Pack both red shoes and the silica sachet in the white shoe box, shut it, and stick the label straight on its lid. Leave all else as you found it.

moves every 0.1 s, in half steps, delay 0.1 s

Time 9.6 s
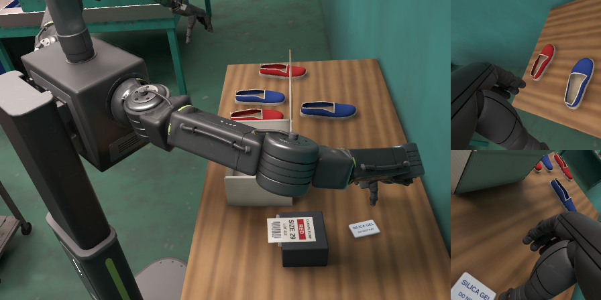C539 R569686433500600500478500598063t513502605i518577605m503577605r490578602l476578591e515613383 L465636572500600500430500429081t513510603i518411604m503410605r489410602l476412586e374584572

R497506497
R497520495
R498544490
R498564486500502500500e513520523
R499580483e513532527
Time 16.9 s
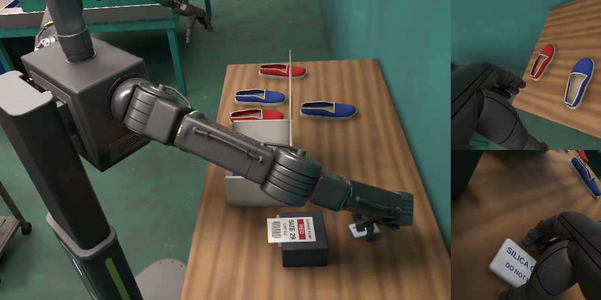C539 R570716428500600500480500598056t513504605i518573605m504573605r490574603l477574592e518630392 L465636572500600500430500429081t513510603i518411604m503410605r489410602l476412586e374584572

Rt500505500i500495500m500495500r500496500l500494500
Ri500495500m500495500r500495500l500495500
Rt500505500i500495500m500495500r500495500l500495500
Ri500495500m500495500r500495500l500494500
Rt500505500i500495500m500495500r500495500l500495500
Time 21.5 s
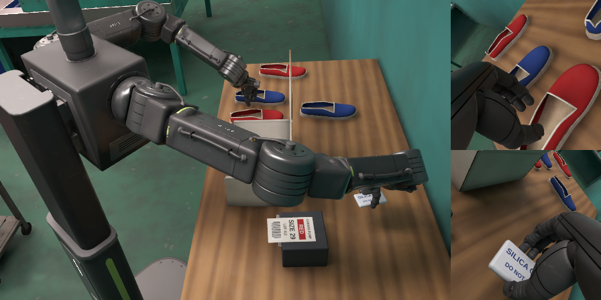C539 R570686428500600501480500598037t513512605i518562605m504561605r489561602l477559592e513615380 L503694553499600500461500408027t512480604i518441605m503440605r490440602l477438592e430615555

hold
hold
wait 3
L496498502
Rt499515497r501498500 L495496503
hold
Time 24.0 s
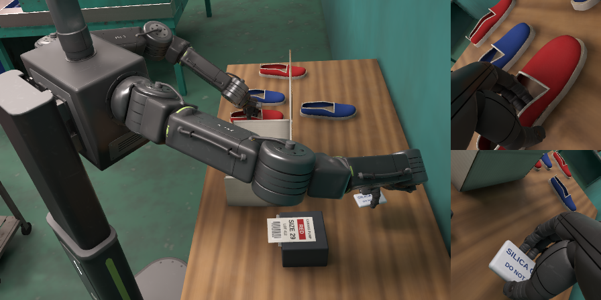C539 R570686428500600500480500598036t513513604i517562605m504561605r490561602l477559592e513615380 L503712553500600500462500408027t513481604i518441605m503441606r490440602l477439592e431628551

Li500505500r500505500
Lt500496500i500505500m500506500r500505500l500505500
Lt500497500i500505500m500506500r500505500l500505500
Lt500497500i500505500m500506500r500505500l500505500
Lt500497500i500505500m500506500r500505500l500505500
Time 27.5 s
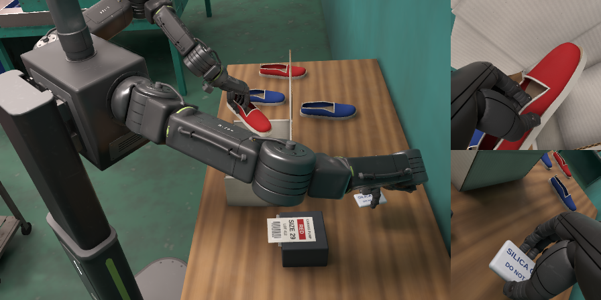C539 R570686428500600500480500598036t513513604i517562605m504561605r489561602l477559592e513615380 L494670509500600500401500485000t514467603i517453606m503458605r490462602l476459592e425596558

hold
hold
Lt500469481 B500502497
B500507488
B500516476
B500524463
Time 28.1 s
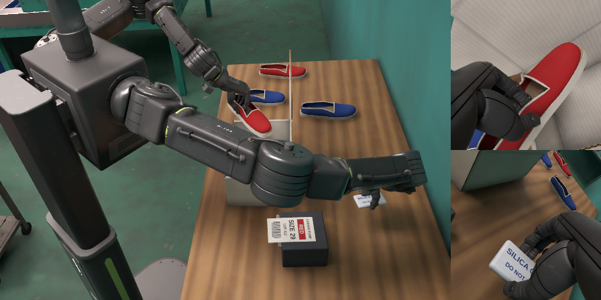C539 R568686425500600500482500598036t513513604i517562605m504561605r489561602l477559592e508615378 L495670508500600500401500487000t514467603i517453606m503458605r490462602l476459592e426596560

B500532451
B501538441
B502543434
B502547428
B502549424
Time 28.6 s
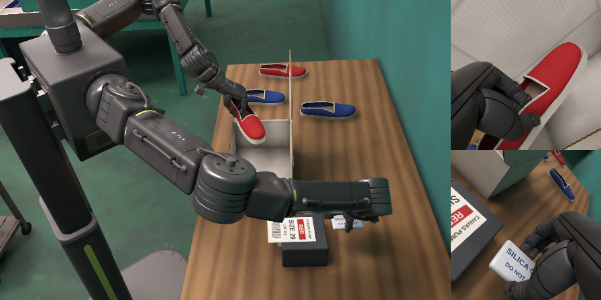C539 R546686406500600500503500600036t513513604i517562605m504561605r489561602l477559592e476615372 L491670503500600500400500507000t514467603i517453606m503458605r490462602l476459592e436596568

B502550422
B503550423
B502548426
B502544432
B501539439
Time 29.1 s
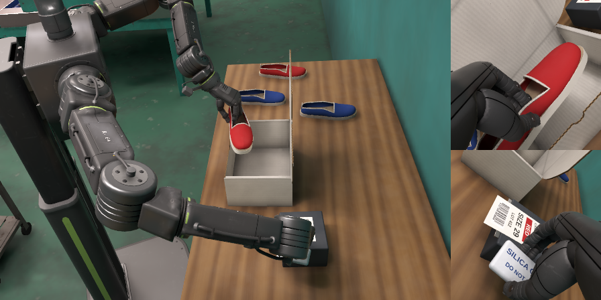C539 R512686388500600500530500595036t513513604i517562605m504561605r489561602l477559592e436615375 L486670496500600500406500535000t514467603i517453606m503458605r490462602l476459592e451596573

Lt499469482r500502499 B501533448
B500526459
B500518472
B500509485
hold
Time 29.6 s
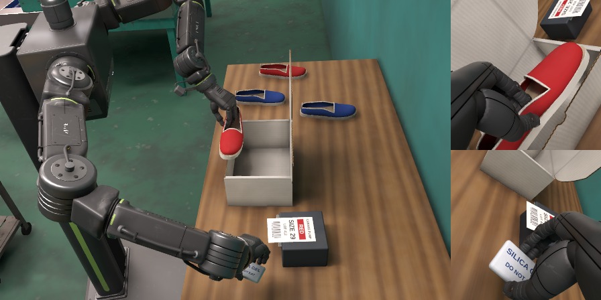C539 R491686383501600500545500589036t513513604i517562605m504561605r489561602l477559592e417615380 L482670493500600500413500549000t513467603i517453606m503457605r489462602l476459592e458596574

hold
hold
Rt499515498i501492499r500497500
hold
hold
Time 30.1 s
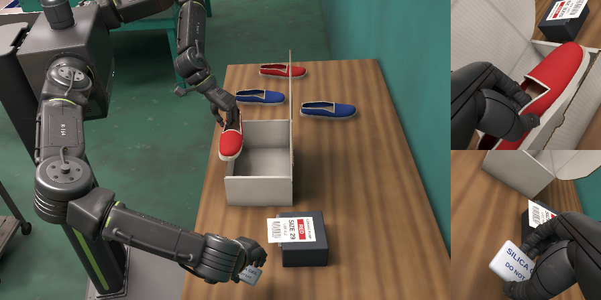C539 R491686382500600500545500589036t513512604i518562606m504561605r489561603l477559592e417615380 L482670492500600500413500549000t513467603i517453606m503457605r489462602l476459592e458596575

hold
hold
R495494513500508500500 L505500502
R492488530500518500500 L516504501
R487476557500534500500 L534510502
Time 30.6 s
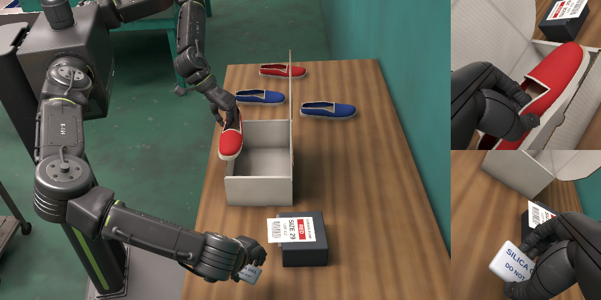C539 R491686382500600500546500589037t512512605i518561606m504561605r489561603l477559592e417615380 L483670492500600500413500549000t513467603i517453606m503457605r489462602l476459592e458596575

R481468584500550500500 L549516502497498499500
R479462602500562500500 L562522500
R477458612500570500500 L570524499497496499500e507522481
R477456616502572499500 L572524500e507522477
R475456617502570499500 L572524498e507522472
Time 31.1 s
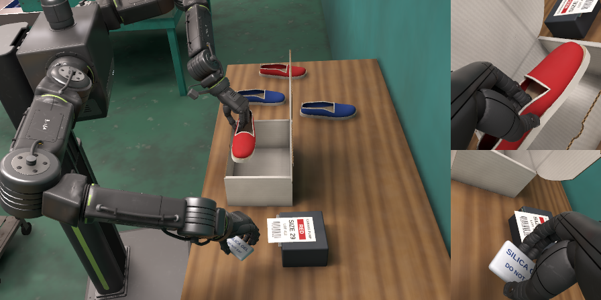C539 R488681398499600498573502568037t512512605i518561606m504561605r489561603l477559592e405607377 L493674492500600499413500548000t513467603i517453606m503457605r489461602l476459592e459600573

R477456616504568498500 L572524500497498499500e507526472
R479458613503566497500 L572524500497498499500
R485464591503556497500t501515497i499492498r501496499 L568532500
R489472567502544495500 L561542498497498499500t499470482i498526485m501513492
R495482537 L546560499
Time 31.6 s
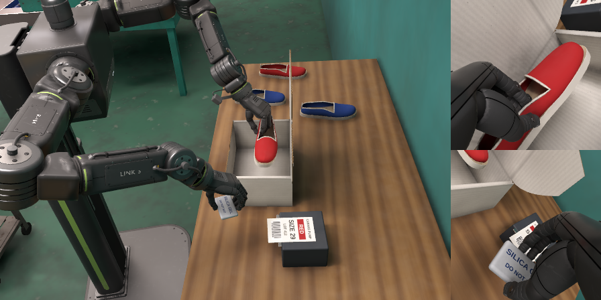C539 R483672422499600499597501525036t513512604i518561605m504561605r489560603l477559592e402603377 L509681492499600498412500547000t513467603i517453606m503457605r489461602l476459592e461607567

R496490520501514497500 L530576499e501578478
L515594500t499469482i498524486m501512492
L505604502
L498598501
L496584502
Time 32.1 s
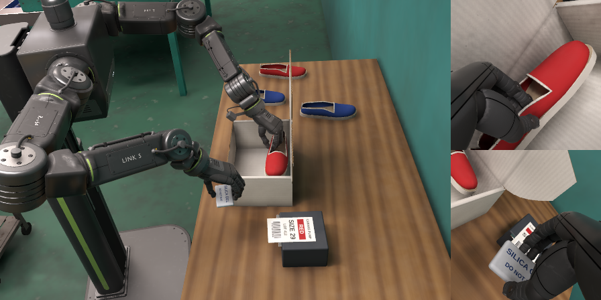C539 R483671425500600500599500516036t513512604i517561605m504561605r489560602l477559592e402604377 L515698491499600498411500547000t512468603i518454605m503457605r489460602l476459592e460623562

L496562502r502505498
L496542502
L496522502
hold
hold
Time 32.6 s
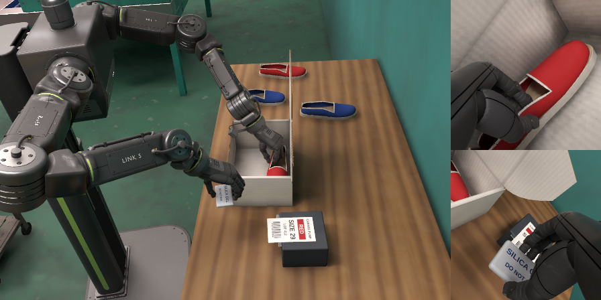C539 R483671425500600500599500516036t513512604i517561605m504561605r489560602l477559592e402604377 L515709491499600498411501547000t512468603i518454605m503457605r490460603l476459592e459629560

hold
L496500502t500474487i499519490m501510494r501504498
Lt499489496i500508497m501504498r500502499
Lt500501500i500499500m499500500r500499500
Lm497499500r500498500l500498500
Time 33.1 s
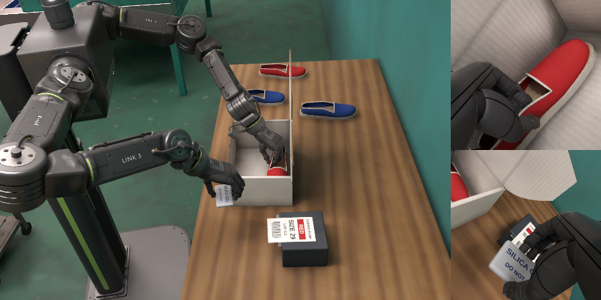C539 R483671425500600500599500516036t513512604i517561605m504561605r489560602l477559592e402604377 L515710491500600498411501546001t513470604i518454605m505457605r490460603l476459592e459630560

L498496501t499501500i500498500m499498500r500498500l500497500
Lt499501499i500498499m499498499r500497500l500497500
Lt499504499i500495499m500494499r500494500l500494500
Lt500510500i500490500m500488500r500485500l499485500
Li500490500m500487500l500484500
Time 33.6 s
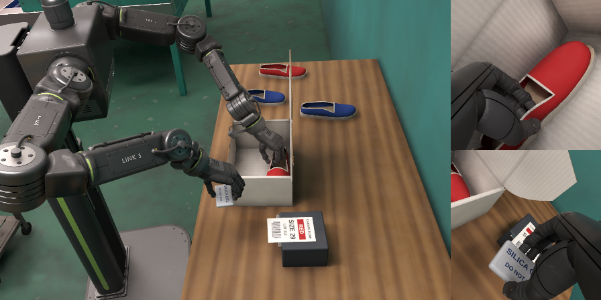C539 R483671425500600500599500516036t513512604i517561605m504561605r489560602l477559592e402604377 L515709491500600498411501546010t512473603i518449605m503452605r490454603l476454592e459630560

Lt501506501r500492499
Li500497500r500494499l501494500
hold
Lm501500500r500497500
Rt499515498
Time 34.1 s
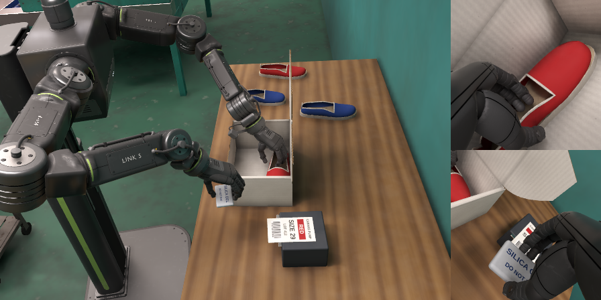C539 R483671425500600500599500516036t513512604i517561605m504561605r489560602l477559592e402604377 L515709491500600498411501546028t513481604i518440605m503440605r490440602l477438592e459630560

hold
L497496503
L497492503
L496478502e504482500
L496460502e507470506
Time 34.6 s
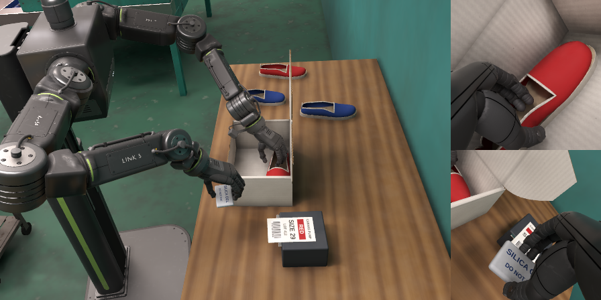C539 R483671425500600500599500516036t513512604i517561605m504561605r489560602l477559592e402604377 L515708491500600498411501546028t513481604i518440605m504441605r490440602l477438592e459629560

L497432503500498500500e510452513
L495410509500496500500e511438524
L489394523500490500500
L480392538500482500500
L469394561500470500500
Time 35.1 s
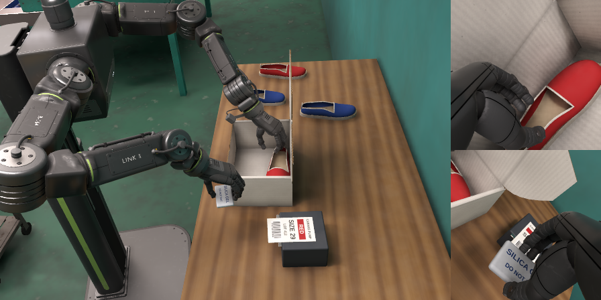C539 R483671425500600500599500516036t513512604i517561605m504561605r489560602l477559592e402604377 L514691494500600498409501542028t513481604i518440605m504441605r490440602l477438592e461616567

L462400579500460500500
L460408595501454502500e481432579
L463418605501452502500e477440579
L472434612501450502500e473448574
L482448618501450502500e470464573
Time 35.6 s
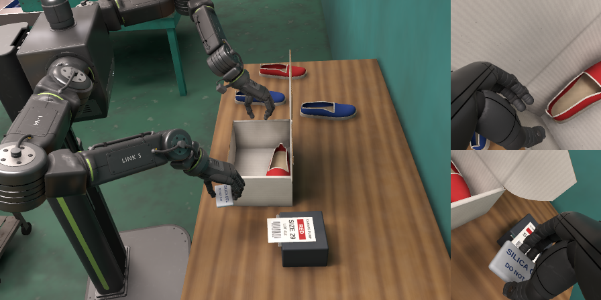C539 R483670425500600500599500516036t513512604i517561605m504561605r489560602l477559592e403604377 L507673512501600498401501513028t513481604i518440605m504441605r490440602l477438592e457604584

L494468626501450502500e468478570
L506484634501450502500e466486569
L515498638503448501500e466496564
L521506642503448501500e467500557
L524510643503448501500
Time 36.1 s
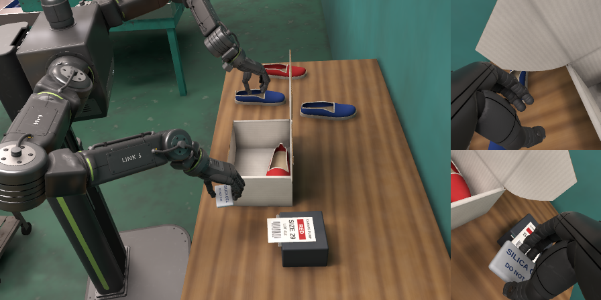C539 R483671425500600500599500516036t513512604i517561605m504561605r489560602l477559592e403604377 L509670539501600498403500477028t513481604i518440605m504441605r490440602l477438592e450601598

R498498501 L526512642503450501500
L526512642501450502500
L524512643501450502500e475510536
L524512643502450499500e477506531
L524512643502450499500
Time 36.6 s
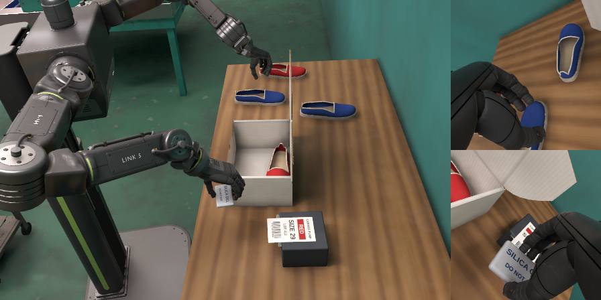C539 R483671425500600500599500516036t513512604i517561605m504561605r489560602l477559592e402604377 L514672565500600499415499447028t513481604i518440605m504441605r490440602l477438592e445603605

L526512642502450499500
L525512640502450499500
L524510639502450499500
L523510630502454499500e504512498
L518508606502462499500e505512496
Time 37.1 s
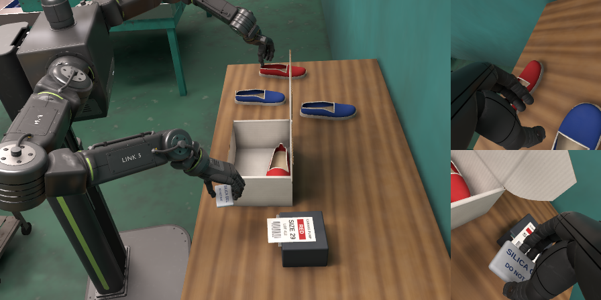C539 R483671425500600500599500516036t513512604i517561605m504561605r489560602l477559592e403604377 L520675596500600499441499419028t513481604i518440605m504441605r490440602l477438592e441606610

L514504577502472499500e506508493
L507502545
hold
L499500507
hold
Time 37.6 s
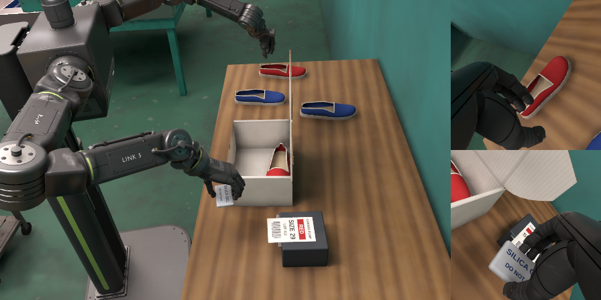C539 R483671425500600500599500516036t513512604i517561605m504561605r489560602l477559592e403604377 L522676607500600500452500413028t513481604i518440605m504441605r490440602l477438592e442607610

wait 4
L497498499
hold
hold
hold
L498500501 B501503500
B505512499
B512525499
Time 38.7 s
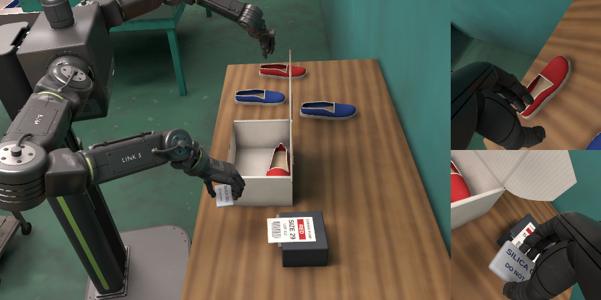C539 R483671425500600500599500516036t513512604i517561605m504561605r489560602l477559592e403604379 L522676607500600500451500413028t513481604i518440605m504441605r490440602l477438592e442607611

B518537498
B523547497
B525553497
B525554497
B523549497
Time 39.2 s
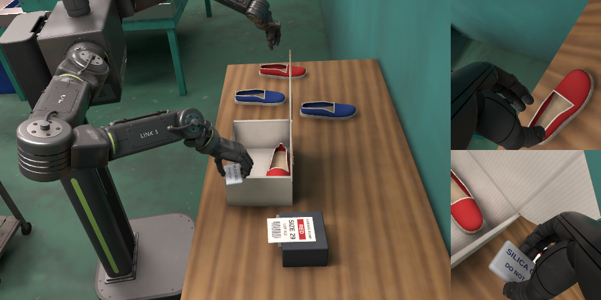C539 R490670446500600500599500515036t513512604i517561605m504561605r489560602l477559592e409604399 L530677627500600500451500413028t513481604i518440605m504441605r490440602l477438592e450608630

B520541498
Rt501516498i501493499 B514530499
B508517499
hold
hold
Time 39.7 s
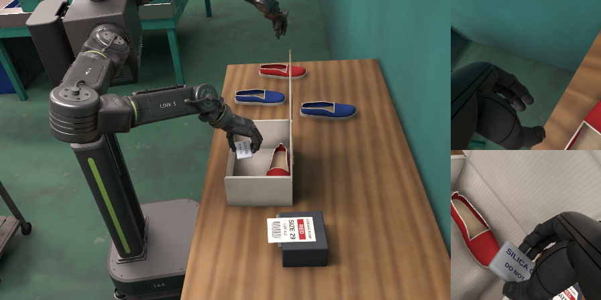C539 R496670466500600499599500514036t513512605i518561605m504561605r489560602l477559592e414604419 L538677647500600499450500413028t513481604i518440605m504441605r490440602l477438592e457607651

hold
hold
hold
hold
hold
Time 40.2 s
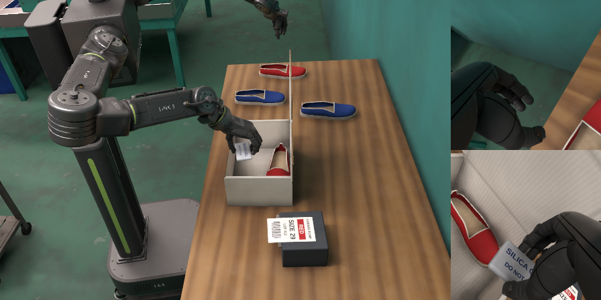C539 R496671465500600500599500514036t514512605i518561605m504561605r489560602l477559592e415604419 L538676646500600500450500413028t513481604i518440605m504441605r490440602l477438592e457607650

hold
hold
hold
hold
hold
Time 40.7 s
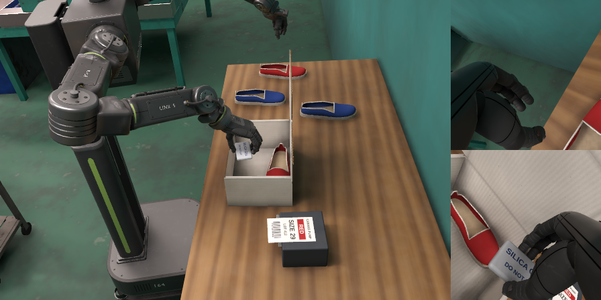C539 R496671465500600500599500514036t514512605i518561605m504561605r489560602l477559592e415604419 L538676646500600500450500413028t513481604i518440605m504441605r490440602l477438592e457607650

L496508502
L496518500
Rt499515497 L496540500
L496560500
L494576501
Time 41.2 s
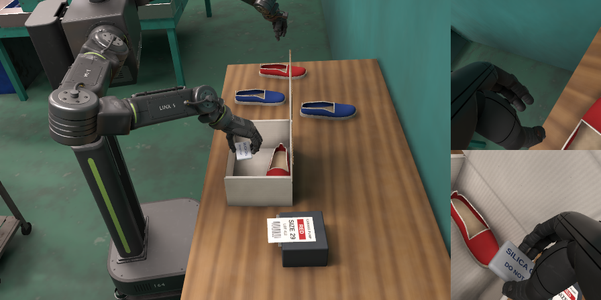C539 R496671465500600500599500514036t514512605i518561605m504561605r489560602l477559592e415604419 L538679646500600500450500413028t513481604i518440605m504441605r490440602l477438592e458609650

L494584501500498500500
L494588501e514548478
L494588501e516544473
L494586501
L494582501
